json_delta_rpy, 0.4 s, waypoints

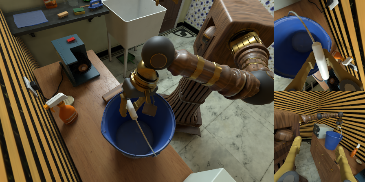R 408 -88 419, -33 94 -7, 94 32 -8, 100. L 505 597 357, 24 23 -94, 80 50 33, 16. Camera 482 793 745, 1 -58 -82, -99 -14 8

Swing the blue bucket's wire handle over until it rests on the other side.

{"left": {"position": {"x": 15.6, "y": 12.8, "z": -24.9}, "grip": 0.26}}
